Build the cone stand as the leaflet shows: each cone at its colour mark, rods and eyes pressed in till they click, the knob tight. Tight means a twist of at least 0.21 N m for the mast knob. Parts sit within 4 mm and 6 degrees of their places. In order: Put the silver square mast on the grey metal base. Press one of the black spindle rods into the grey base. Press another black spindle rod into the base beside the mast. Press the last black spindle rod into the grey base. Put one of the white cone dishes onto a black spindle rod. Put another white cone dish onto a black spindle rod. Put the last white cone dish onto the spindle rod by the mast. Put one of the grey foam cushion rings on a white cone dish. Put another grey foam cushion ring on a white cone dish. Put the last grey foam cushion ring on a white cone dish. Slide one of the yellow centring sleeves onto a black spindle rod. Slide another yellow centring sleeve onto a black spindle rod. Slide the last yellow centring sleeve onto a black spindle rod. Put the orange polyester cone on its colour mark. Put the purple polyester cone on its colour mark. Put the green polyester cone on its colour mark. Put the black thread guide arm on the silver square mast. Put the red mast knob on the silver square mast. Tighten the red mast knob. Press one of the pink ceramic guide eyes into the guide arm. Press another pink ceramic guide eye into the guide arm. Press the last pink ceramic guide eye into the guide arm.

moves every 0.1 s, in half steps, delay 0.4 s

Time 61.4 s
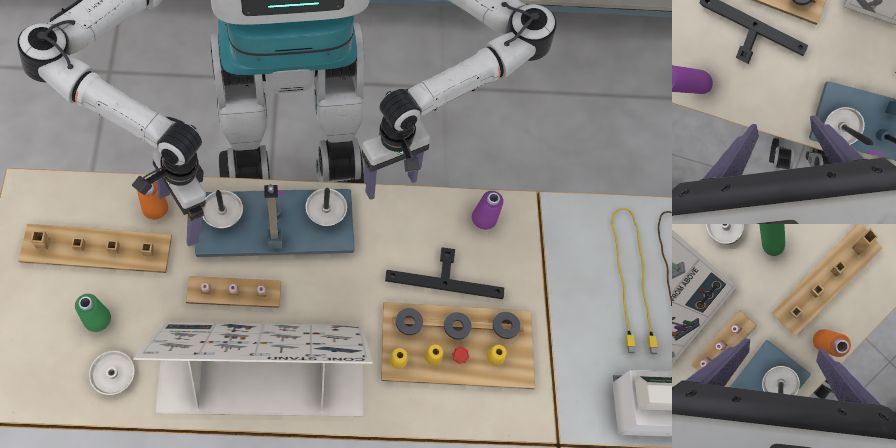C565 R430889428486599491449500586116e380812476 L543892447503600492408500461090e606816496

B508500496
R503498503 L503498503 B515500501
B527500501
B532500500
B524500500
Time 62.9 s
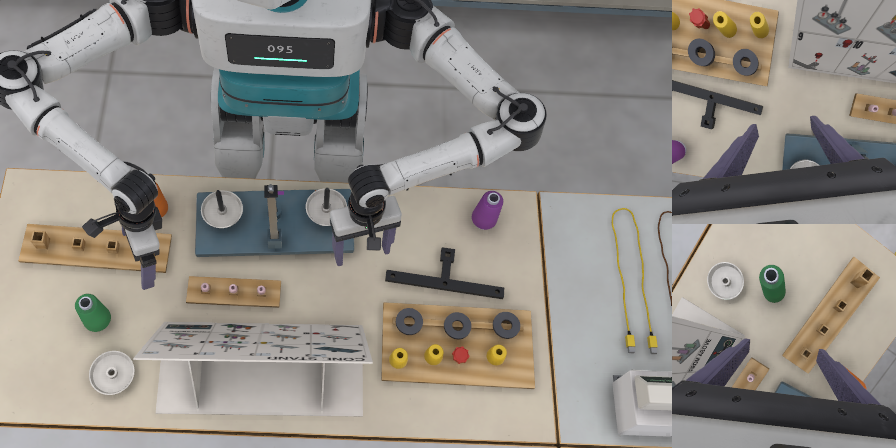C565 R415889407485599493460500592116e370812461 L529892411502600492404500473090e596816446

R482488450499472504500 L577514471
R477488444498468506500 L589516466500498500486
R475490440496466505500 L595516462500496500500
R476492438496464505500 L596516464500496500500
R476494438496464505500 L596516464
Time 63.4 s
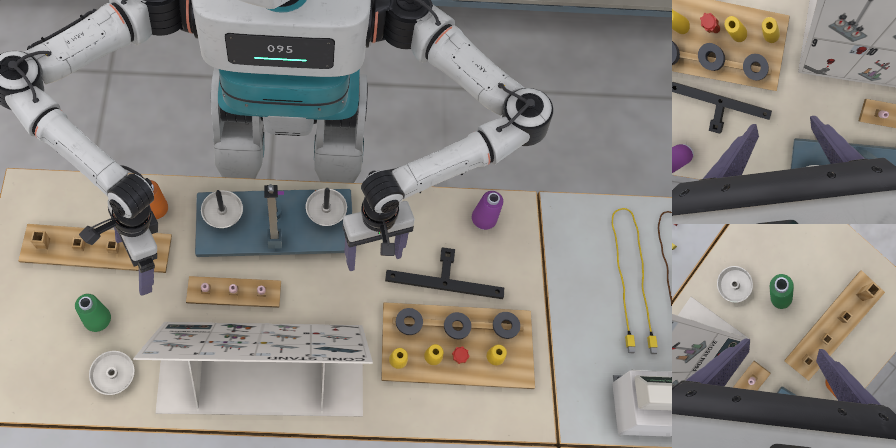C565 R412888401484598491451500587116e370812460 L537894408502600492404500472090e599817449

R478498439495466503500 L596516464500496500500
R478502439493466505500 L595516465e513500522
R479506441493464505500 L595516465500496497500
R480516443493464502500 L595514462
R483526446493466502500 L595516462500498500500
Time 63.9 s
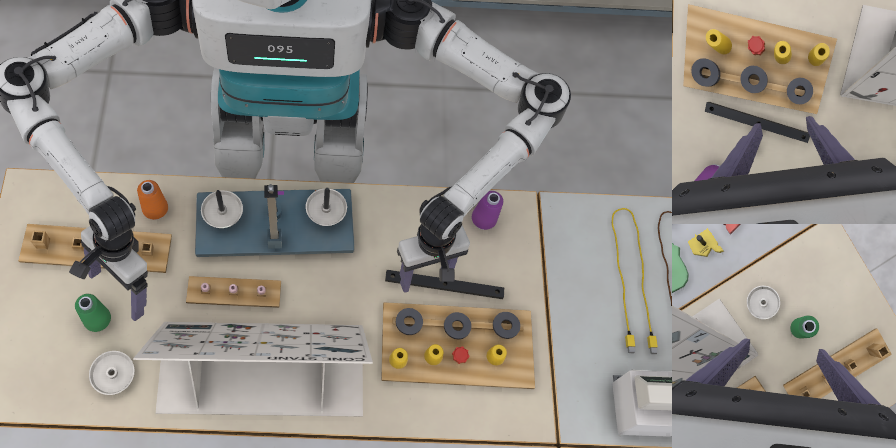C565 R405886383485597482423500564116e373812457 L566899397501600493405499469076e610821461

R486538451493466502500 L596516464500496500500
R491550458493464502500 L592516465
R494560464493464502500 L578512469498498499500
R500562469494466500500 L559510477498498499500
R505554475494472500500 L532506487
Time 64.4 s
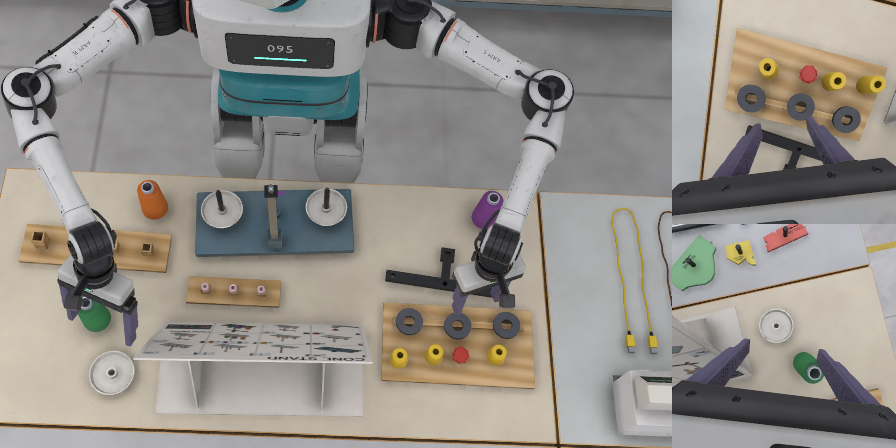C565 R400892367490596472406500534116e376817454 L593903387502600494406499466076e612822463

R506540484496478502500
R504522493497488500500
hold
hold
hold
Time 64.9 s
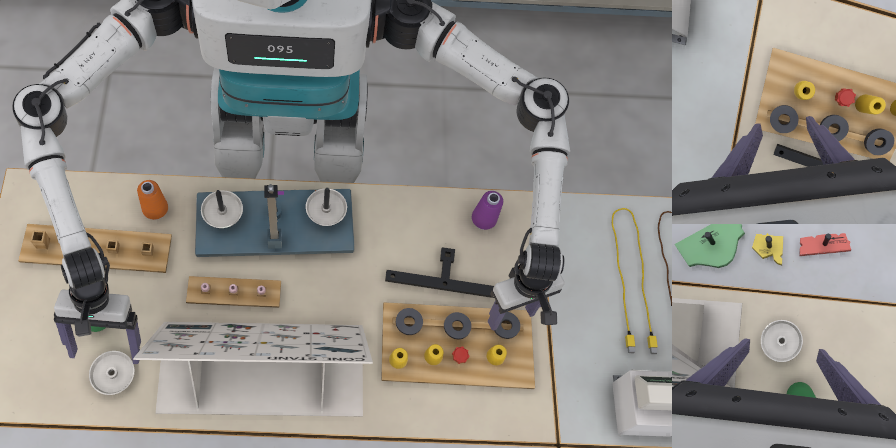C565 R400906360498594467400500507116e378824452 L606906382502600494406499465076e610824460

R501518493
R503538487
R503546487
R500540487
R499532489
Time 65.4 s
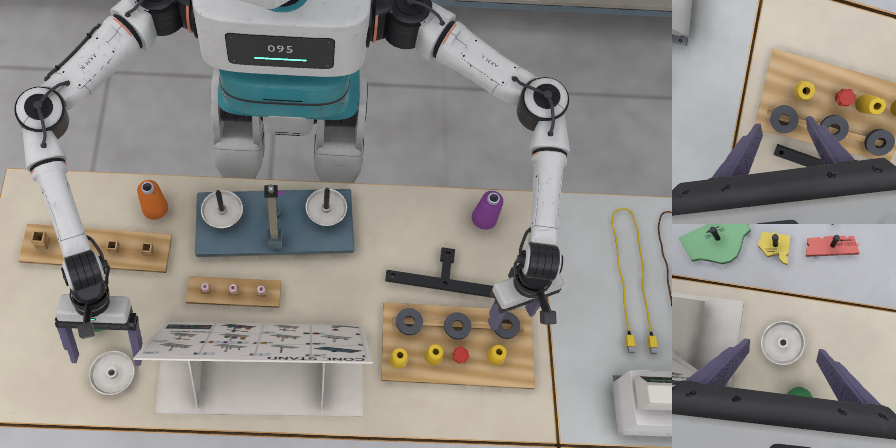C565 R401909359499594466400500504116e379827451 L606905382502600493406500465076e610824460

R499524492
R500514494
hold
hold
R500498500500500500471
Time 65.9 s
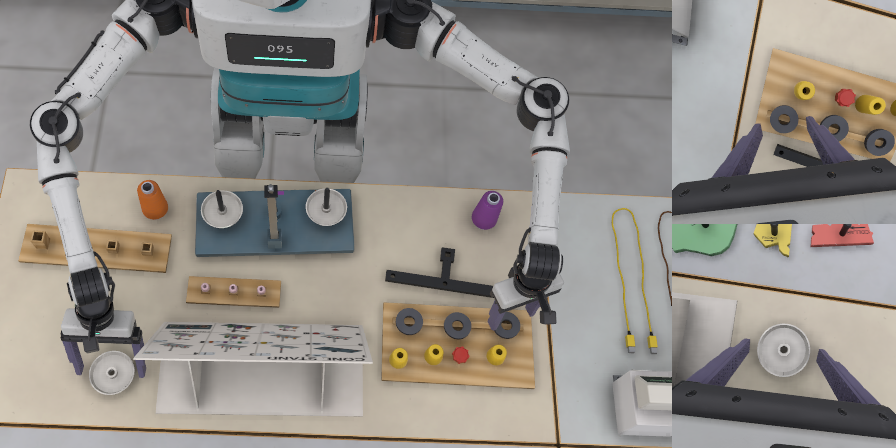C565 R401919355499594466400501504116e384833448 L606906382502600493406500465076e610824460

hold
hold
R500500500
hold
R500500500499500502494
hold
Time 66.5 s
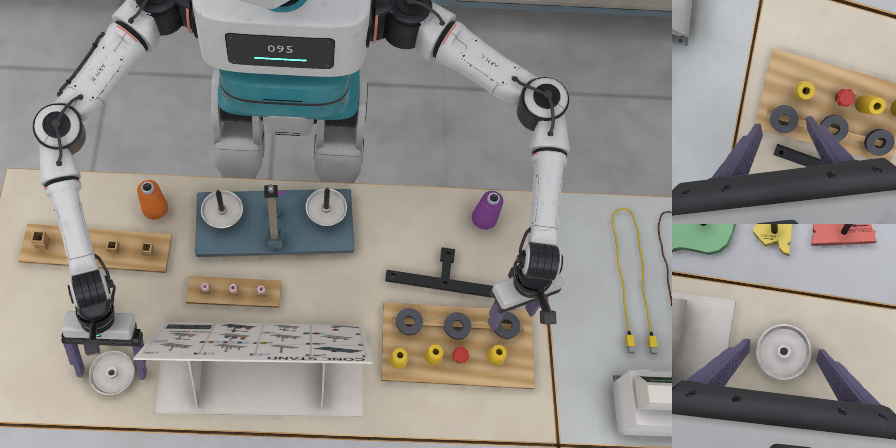C565 R401920355499594466400500504099e385833448 L606906382502600493406500465076e610824460

hold
hold
hold
R500476503500496500500 L500518500
R502448510500490500500 L500536500
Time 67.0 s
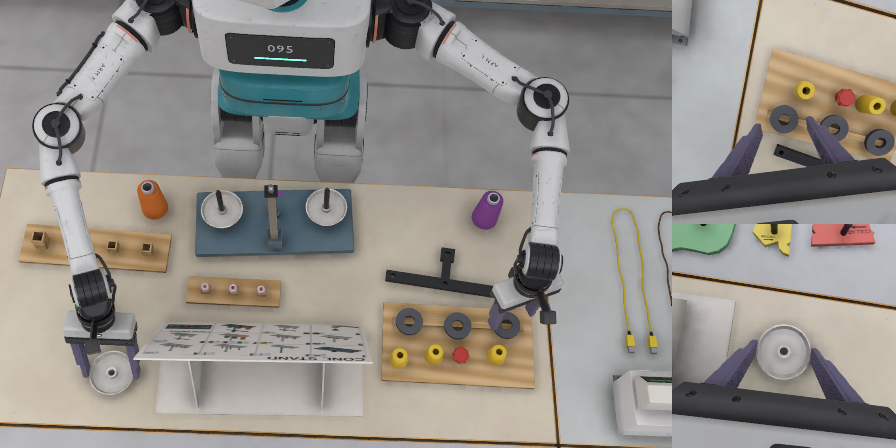C565 R401919355499594465400500504090e385833448 L606906382502600493406500465076e610824460

R506426526501484498500e462454520 L501538498
R515416544501478498500 L500532497e494508492
R523418559503474500500 L500526497
R532426567503474500500 L501520498500500500479
R542436575501476498500 L500514500
R549442578501476498500
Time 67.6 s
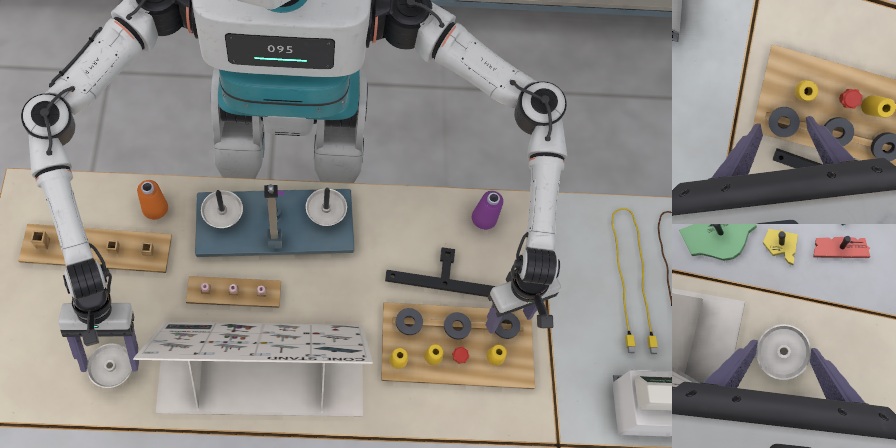C565 R402907359502594465400500494090e376824453 L606913382502600494406500465076e609827459

R553450579503476500500
R558456580503476500500
R562460581503476500500 L502500501500500500496
R565464581503476500500
R565468581501476498500 L500500500
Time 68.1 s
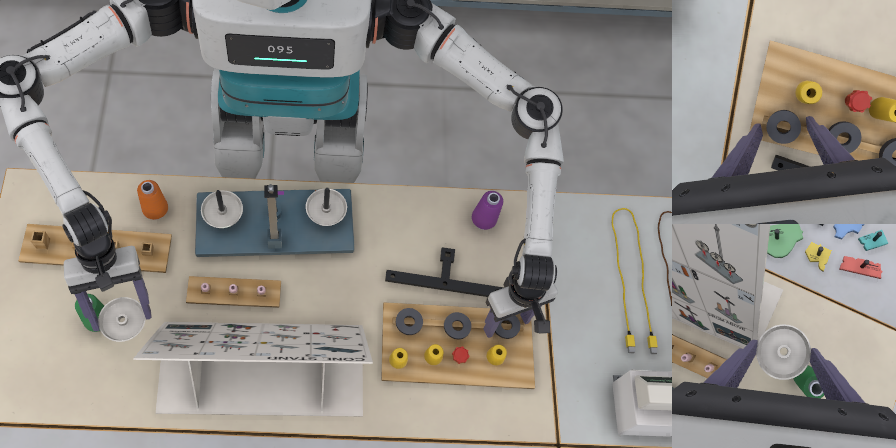C565 R413888379510594466404500471090e365816465 L606916382502600494406500465061e608828458

R568468581501478498500
R568472581503478500500e500480503
R571474581503478500500
R572478579501478498500
R572480579500478500500
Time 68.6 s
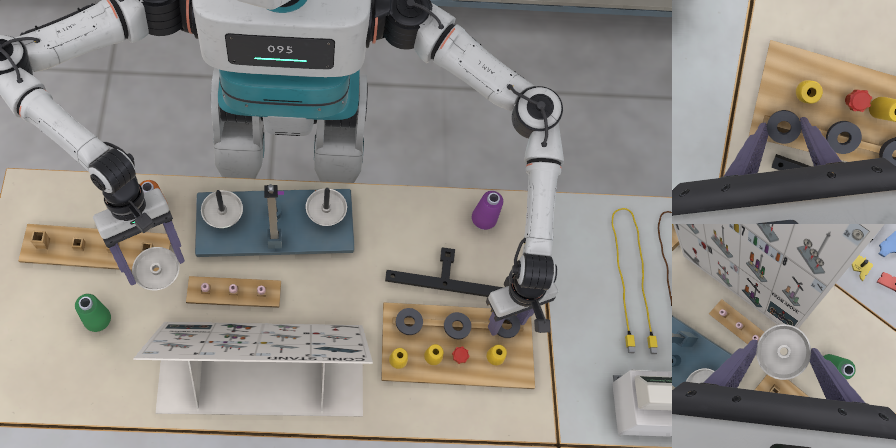C565 R430878401517594470413500450090e362813471 L606916382502600494406500465057e608828458

R575482579501480498500
R576484577501480498500e530474468
R577488576503480500500
R580494573503482500500
R583506563501484498500
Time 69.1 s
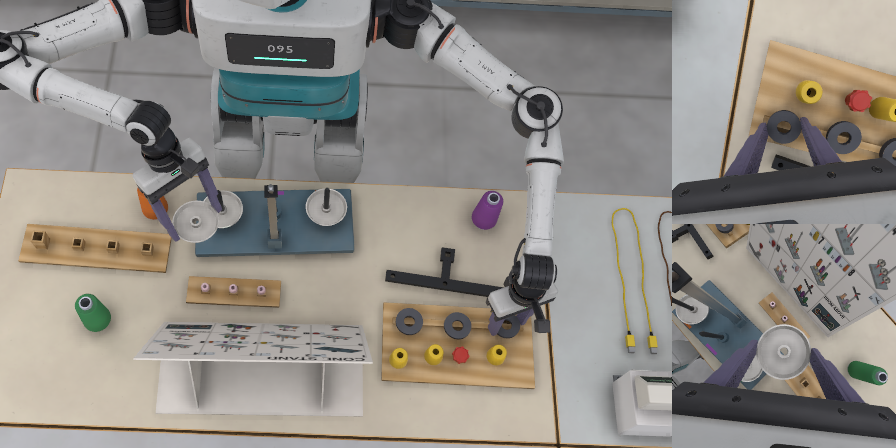C565 R447871422522594473424499435090e364809469 L606916382502600494406500465057e608828458

R584520553500488497500
R574540534e578498443
R556554511500502500500
R533552499
R511544496501502498500
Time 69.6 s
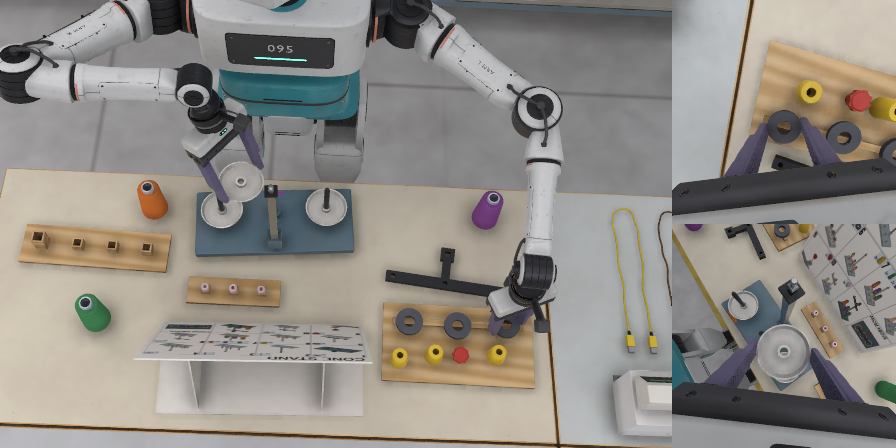C565 R472870443526594478437500422090e381802452 L606916382502600494406500465057e608828458

R500526497
hold
hold
hold
R500510500
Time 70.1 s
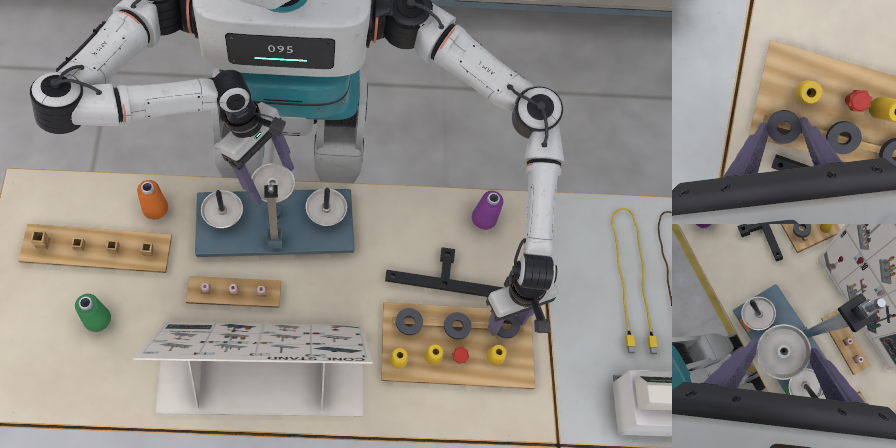C565 R482883446526594479437500423090e392806444 L606916382502600494406500465057e608828458

R501520498
R500526497
R498530499
R500540500
R500550500
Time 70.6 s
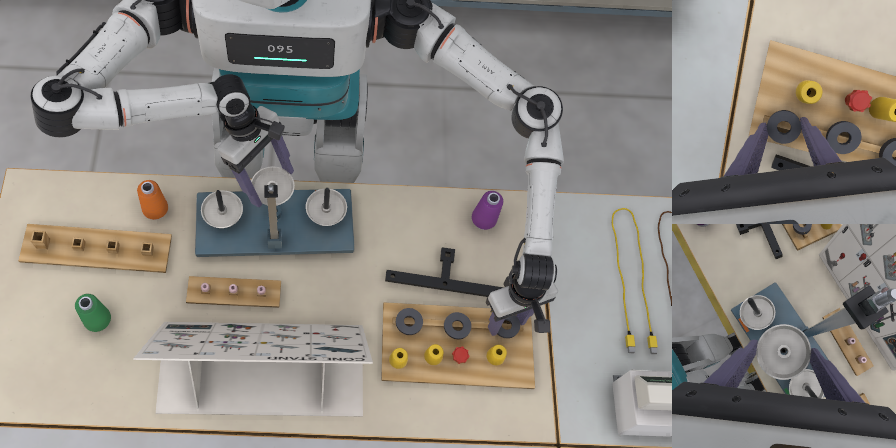C565 R482885446526594479437500423090e392808444 L606916382502600494406500465057e608828458

R500556500
R500558500
R499554502e507530495
R499550502
R500540500
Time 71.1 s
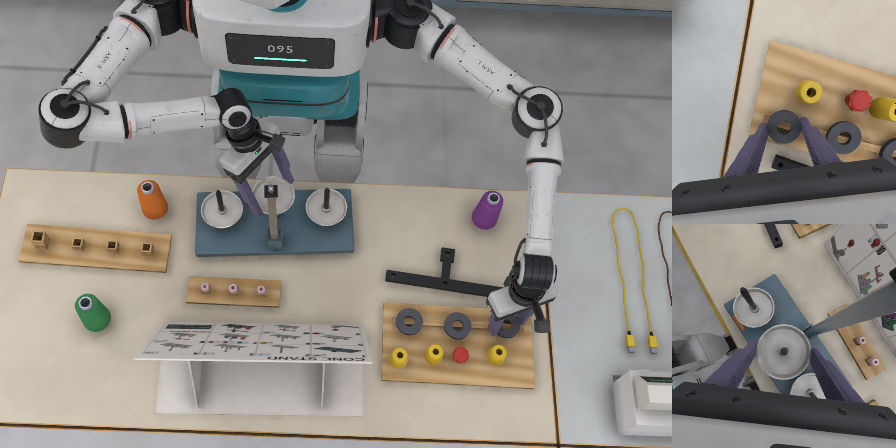C565 R482898445526594479437500423090e393816442 L606916382502600494406500465057e608828458

R500528500500502500514
R500514500500502500511
hold
hold
hold
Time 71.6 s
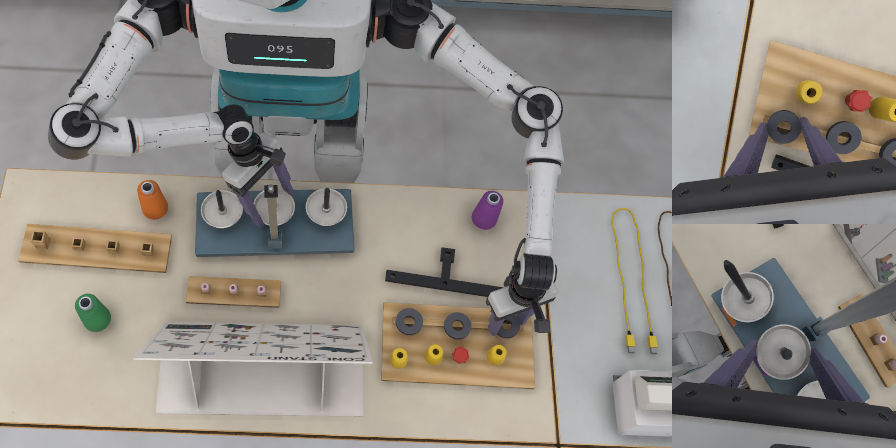C565 R482910446526594479436500423090e395824441 L606916382502600494406500465057e608828458

hold
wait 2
R500480500 L495486503
R494460500502500501500 L484474510500504500500
R470450501503504505500 L459468523500508500500
R446450499506510508500 L435468537500512500500
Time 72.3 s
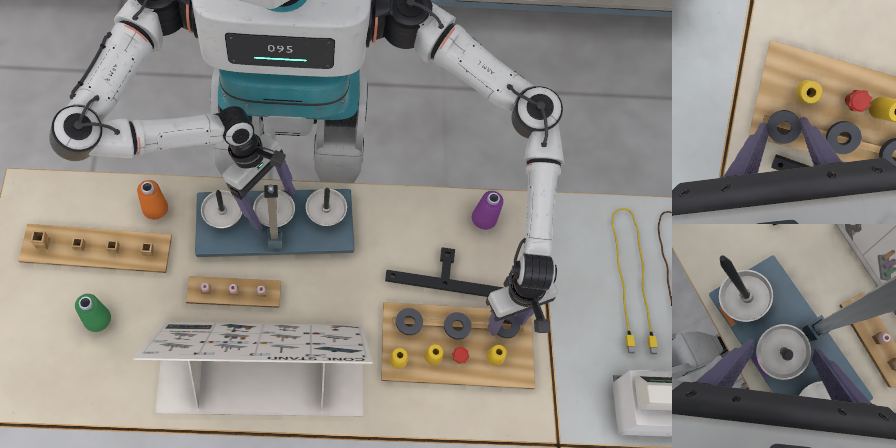C565 R482910446526594479436500423101e395825441 L606916382502600494406500465057e608828458

R427452488508514509500 L420468545500514500500
R416458476509516511479 L415472548502516501500
R417468459509520508500 L412472548502516501500
R420478443506524505500 L412474551502514501500
R421488436505526504500 L410474550502514501500
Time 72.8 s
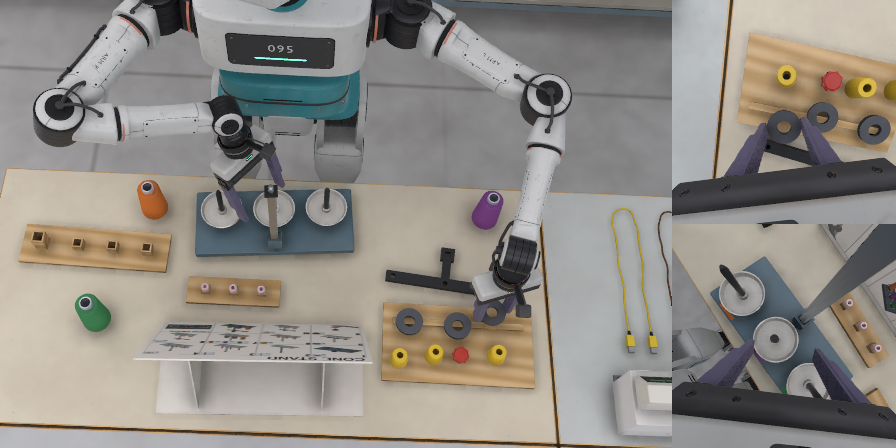C565 R471898444520596481431500428101e386814447 L593908389502600493404500473057e613823464

R419494434503526505500 L412474548503516500500
R413498445503524505500e464498543 L412474548503516500500e490486484
R408500456505522504500e464498546 L410474547502516501500e486482483
R405500464506520505500 L410476550502516501500
R401500471506518505500 L409476549502514501500
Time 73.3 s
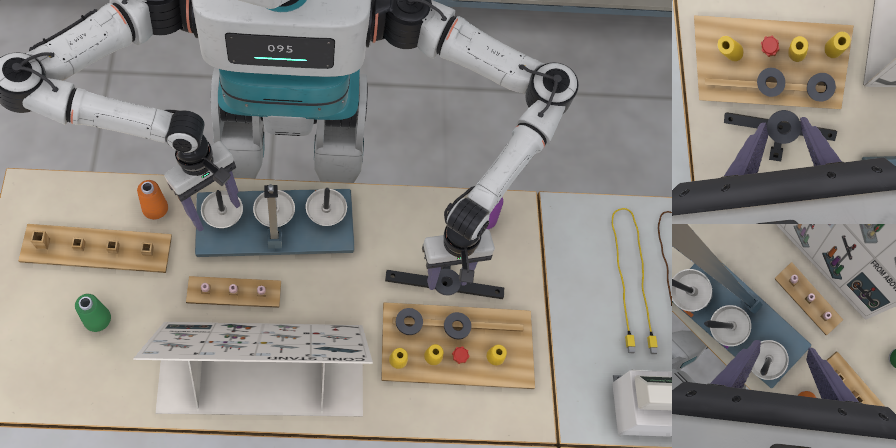C565 R448892429512598484417501445080e370811461 L568900403502600492401501488057e614821466

R400502476507518504500 L410476547502514501500
R403502478507518504500 L410476547502516501500
R419502484506516505500 L409476546502516501500
R439500488505512504500 L410476547502516501500
R467500493503508503500 L410476544502514501500e443480449
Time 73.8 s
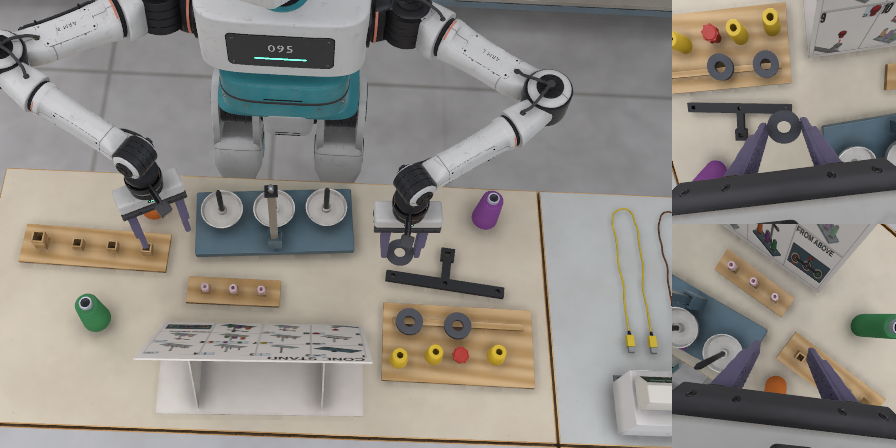C565 R421892420506599488408501462080e360812474 L543893417500600493400501502057e608818458

R490500497 L410476544502514501500e433478449
L410478544502516501500e426482451
L408478543500516500500e419480453
L405476540499516502500
L404476539502516501500
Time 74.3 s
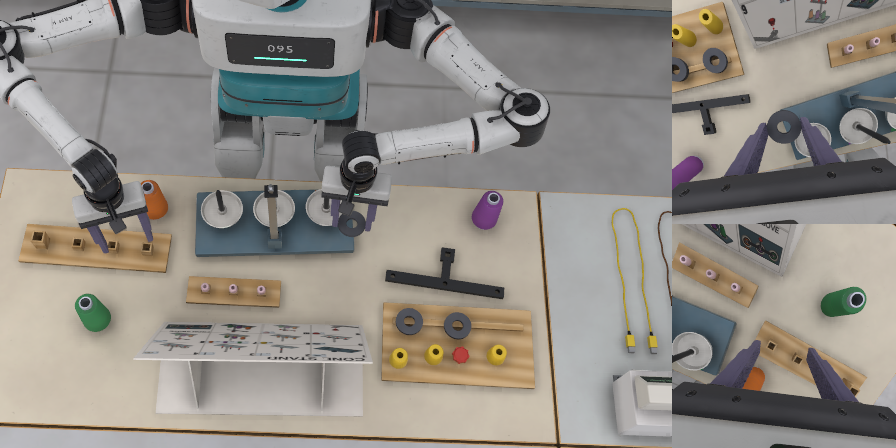C565 R408892417503600492404500471080e357814479 L518886429499600493401500517057e593813444

L405478535502514501500
L405480532500514503500
L401482527500516503500
L399484520502516501500
L397490510499516502500
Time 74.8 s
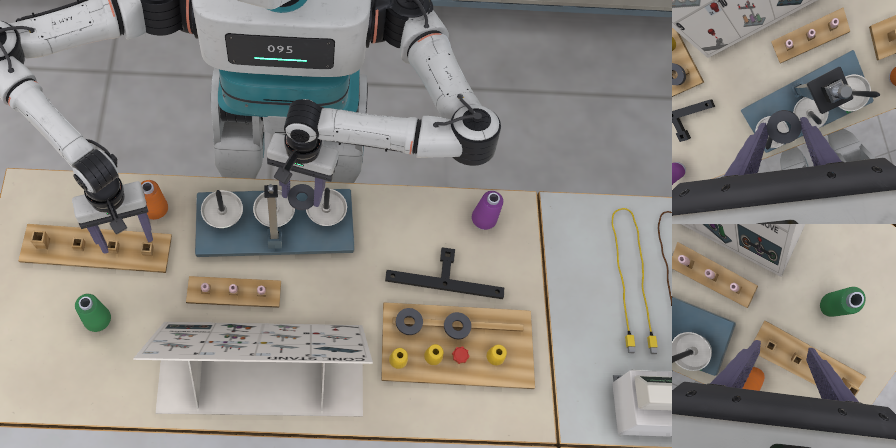C565 R408892417502600492404500471080e357814478 L492880441499600494405501531057e567808433

L399502501499516502500
L409518499500516503500
L424534496500516503500
L456546497497510503500
L484554497499506502500
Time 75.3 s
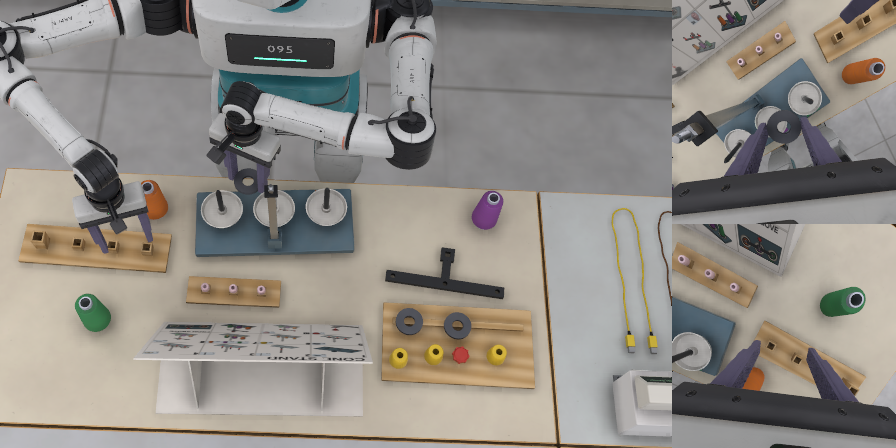C565 R408892417502600492404500471080e357814478 L464877445498600494411501546057e538807431

L500558497
L501560498
L500560500
L500558500
L501556498
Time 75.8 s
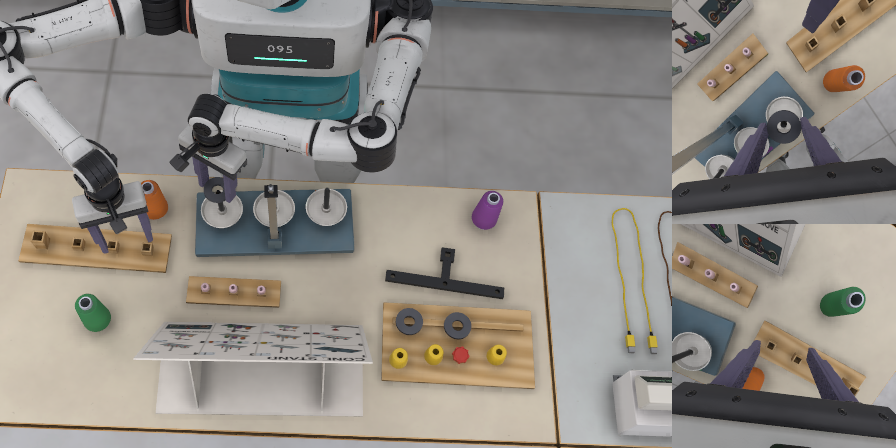C565 R408892417502600492404500471080e357814478 L453890445497600495415500553057e528815432

L500550500
L500528500
hold
hold
L500500500
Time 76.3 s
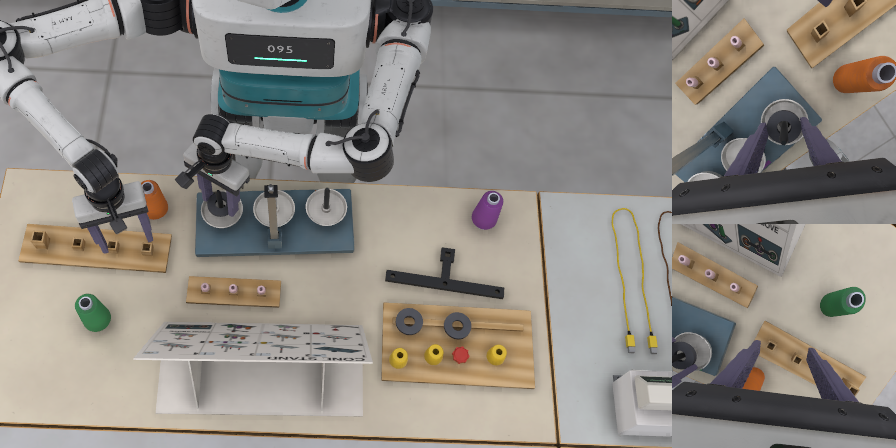C565 R408892417502600492404500471080e357814478 L453906445497600495415500553057e527823432

hold
L502506501
L502510501500500500514
L500508500500500500509
hold
hold
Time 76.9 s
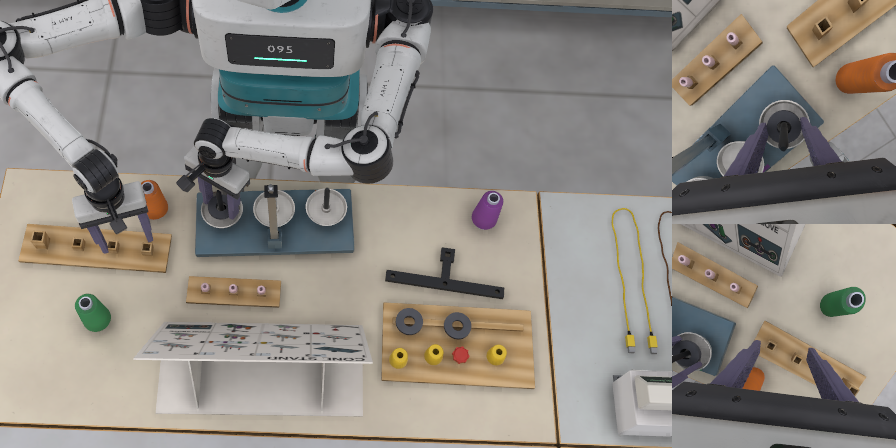C565 R408892417502600492404500471080e357814478 L453907445497600494415500553057e527824432

hold
hold
hold
hold
hold
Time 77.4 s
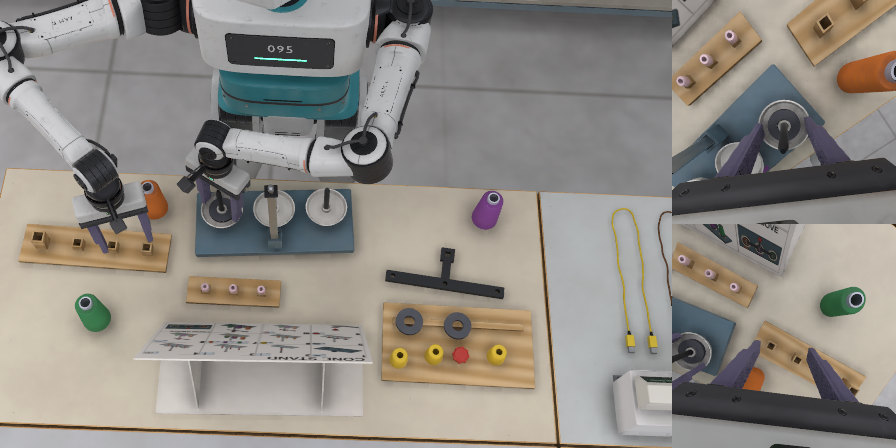C565 R408892417502600492404500471080e357814478 L453908445497600494415500553069e527824432

hold
L502478504
L505454507
L517432514499500502500e519454496
L532418522499498502500
L550418519497496500500
L568428510497494500500
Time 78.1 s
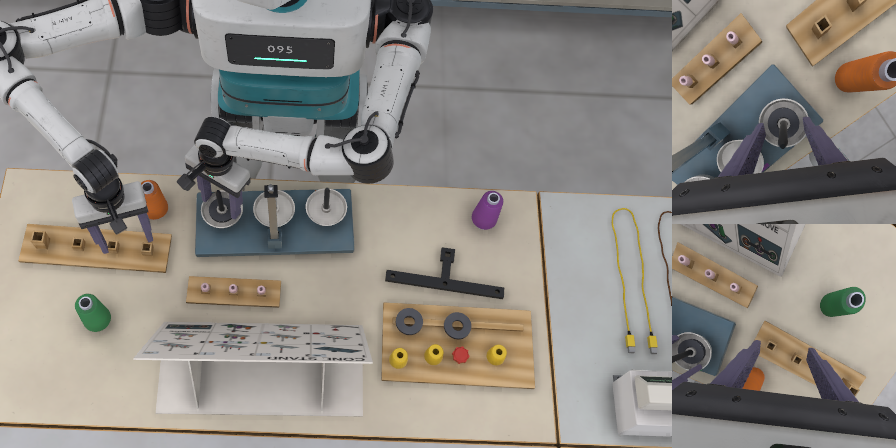C565 R408892417503600492404500471080e357814478 L454903446496600494415500553066e528821432

R500500500 L583444492500492500500
L593462477500490500510
L596482464501488498500
L596496455501486498500
L597506451501484498500
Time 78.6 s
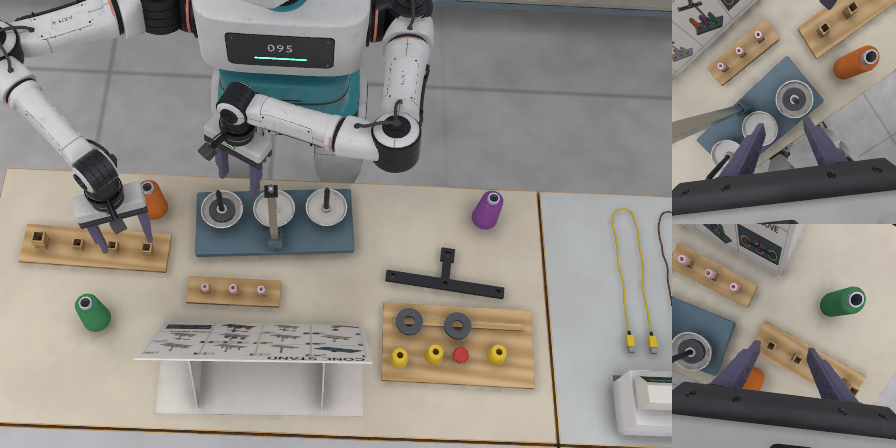C565 R408892417503600492404500471080e357813478 L466884449495600492414500550066e538810430

L594512448501486498500
L591516446500486497500
L591520446500486497500
L589522444501486498500
L586522445501484498500e569510540
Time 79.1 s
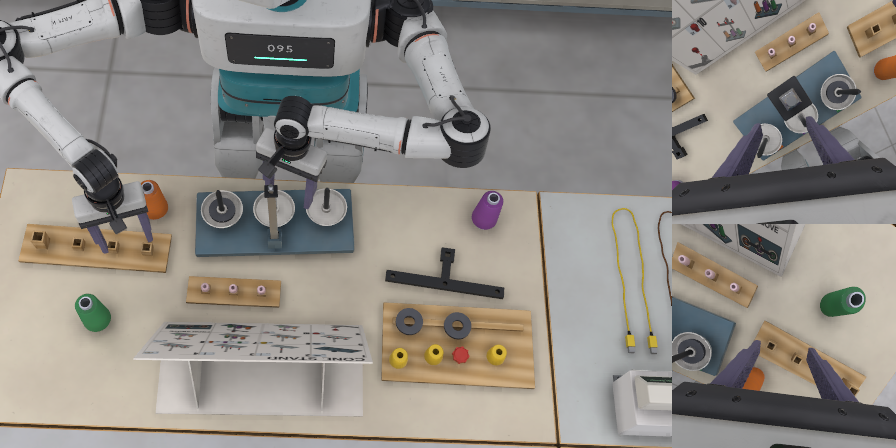C565 R408892417503600492404500471080e357813479 L493881437495600491408499539076e568809433

L586524445501484498500
L585524443501486498500
L586526442503486497500
L586526442501486498500
L585526443501486498500
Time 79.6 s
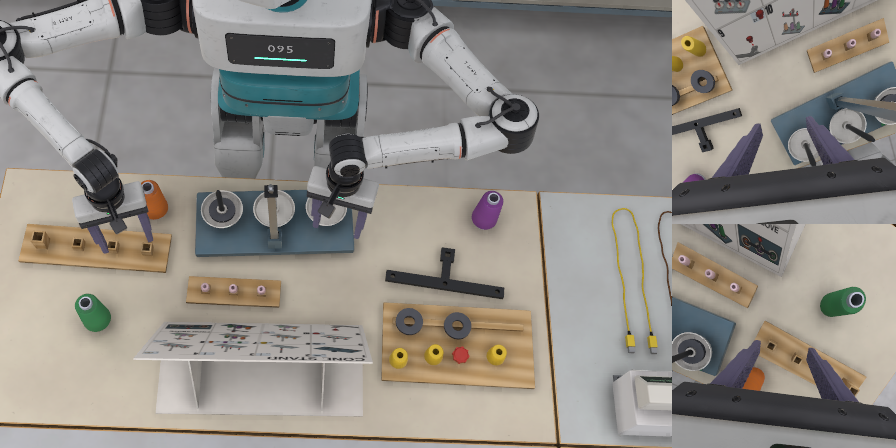C565 R408892417503600492404500471080e357814479 L518887422497600492403499525076e591813443

L585528446501486498500
L585526443501486498500
L585526443503486497500e511504512
L586526445504486498500e503506503
L585524443503486500500e500510500
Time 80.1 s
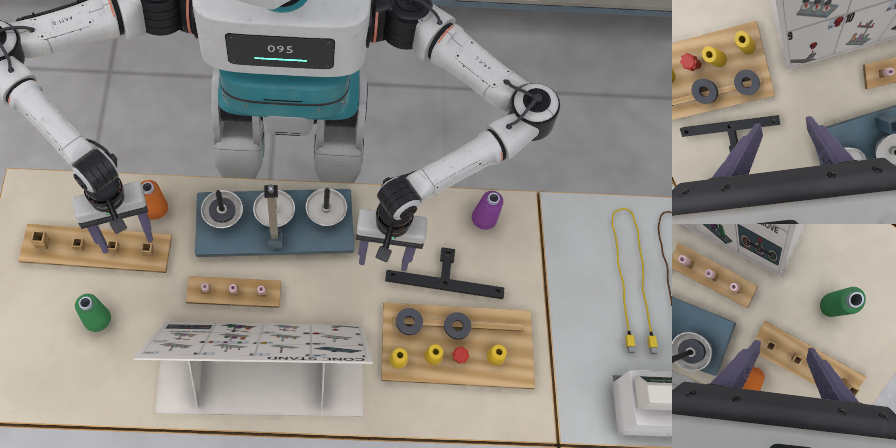C565 R408892417503600492404500471080e357814479 L544895405499600495401499511076e604819454

L585526443503486500500e495510493
L582524446503486500500
L570520454501488498500
L553516466500492497500
L527508481500496497500
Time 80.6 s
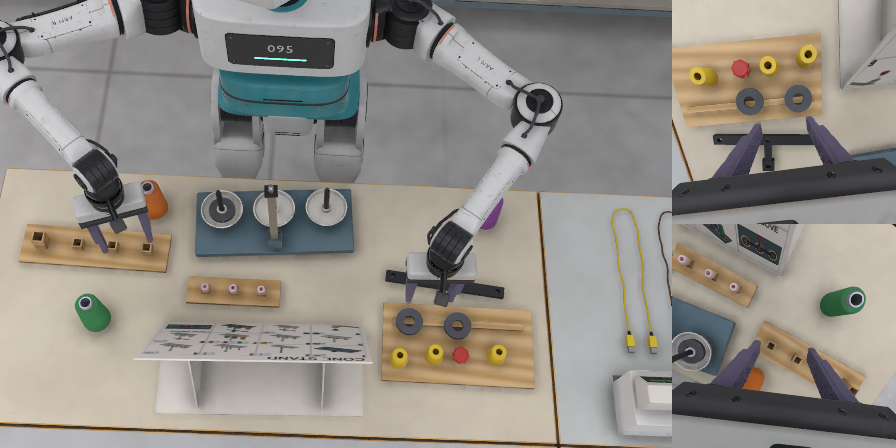C565 R408892417502600492404500471080e357814479 L568902389499600499400499497076e605821454

L506502492
hold
hold
L500518500
L500534500
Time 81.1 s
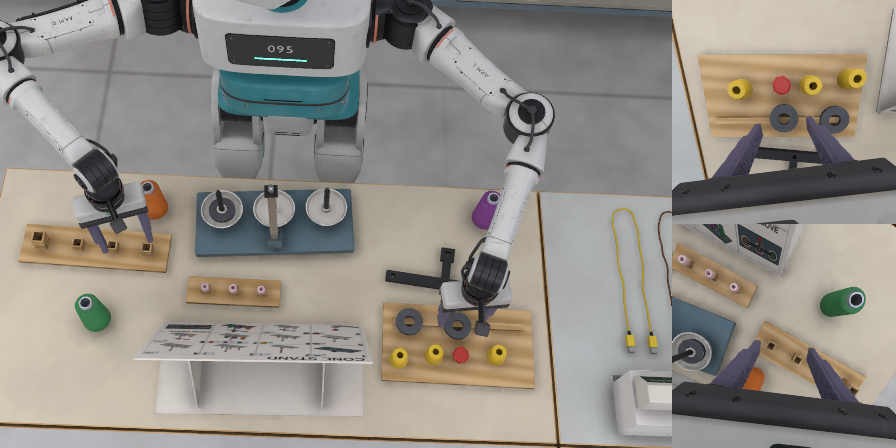C565 R408892417502600492404500471080e357814479 L580906381500600501400500491076e602824451

L498538499
L501532498
L501526498
L500522500
hold
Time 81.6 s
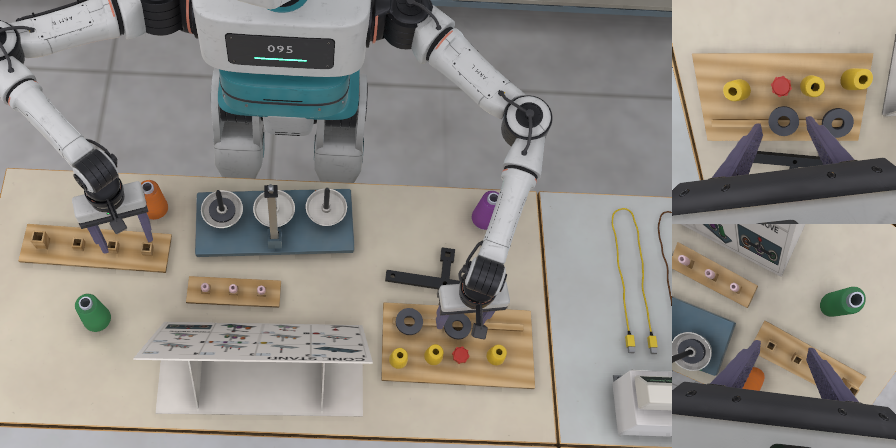C565 R408892417502600492404500471080e357814479 L580911381500600500400500491076e602825451

L500504500
hold
L500500500500500500479
hold
hold
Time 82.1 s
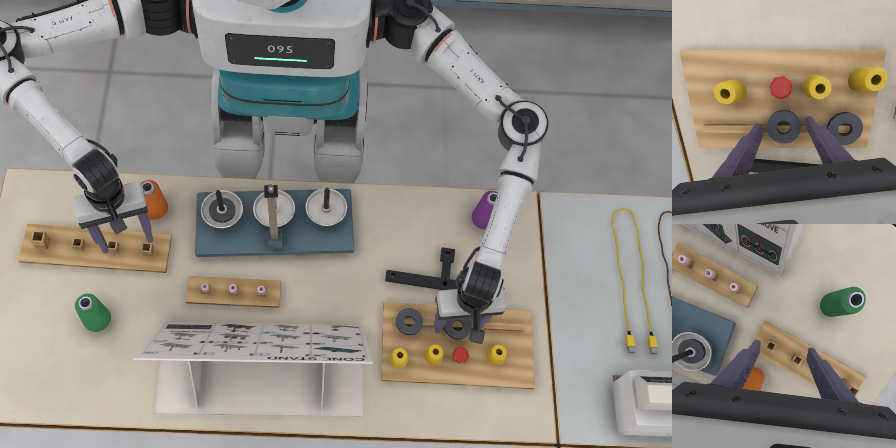C565 R408892417502600492404500471080e357814479 L580917381500600500400500491076e600828450

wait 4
L500500500500500500497
hold
hold
L495484506
L486468514
L467460530
L449460548
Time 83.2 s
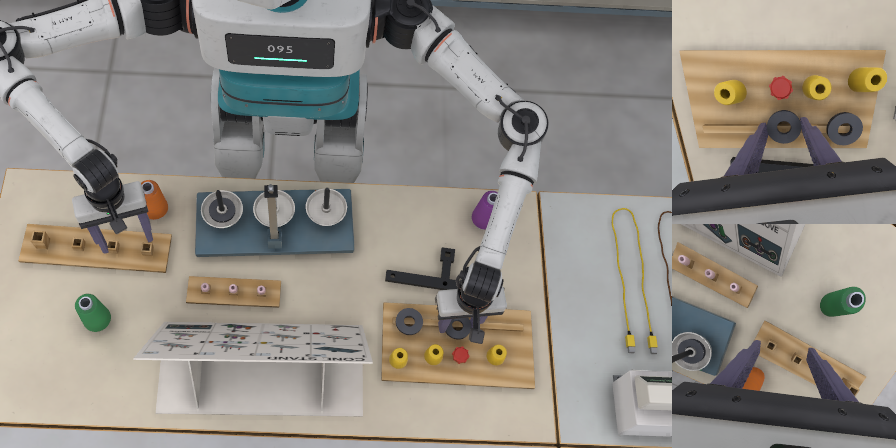C565 R408892417502600492404500471080e357814479 L580917381500600500400500491057e600828450

L438458560
L433456567
Re501500498 L429458568e514476514
L429460568
L427462567
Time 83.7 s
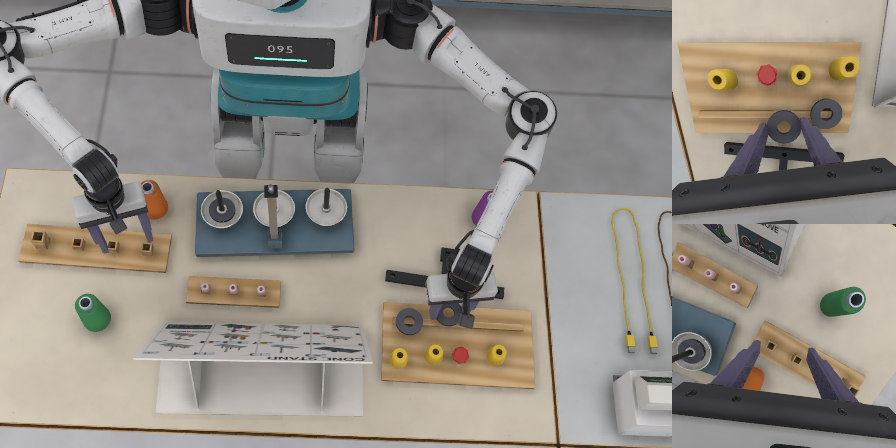C565 R408892417503600492404500471080e357814479 L571907389501600500400501491057e606823455

L427460567
L428462570
L428462570
L426462569
L427462567502500501500e474474475
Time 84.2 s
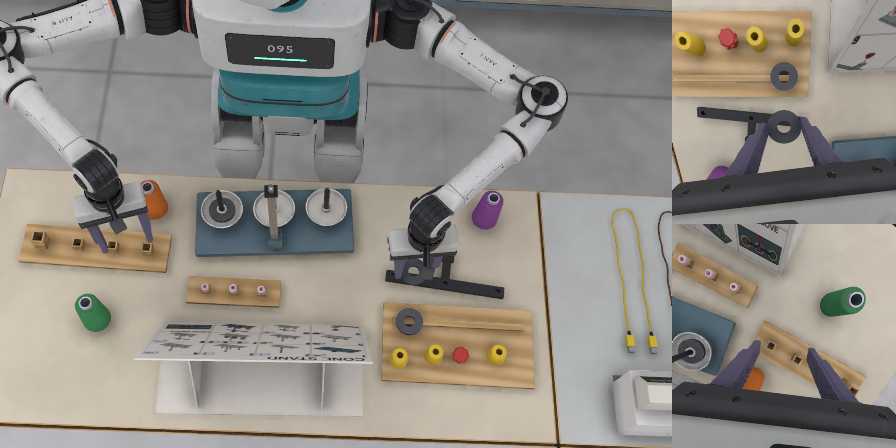C565 R408892417502600492404500471080e357814478 L554897406501600499400501491057e608819457

L428464570
L428464570
L427468567
L429474565
L438494558
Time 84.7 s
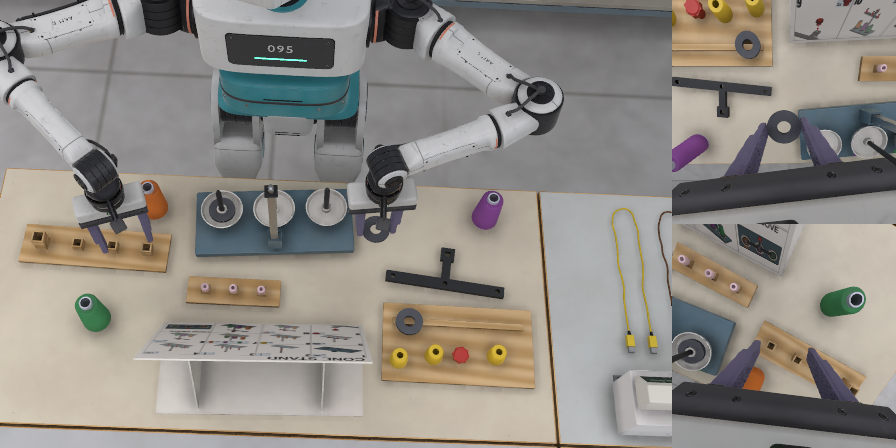C565 R408892417502600492404500471080e357814478 L534886425501600499400501491057e603814453

L450516547
L471540528e470510480
L490554512
L497558503
L500560500
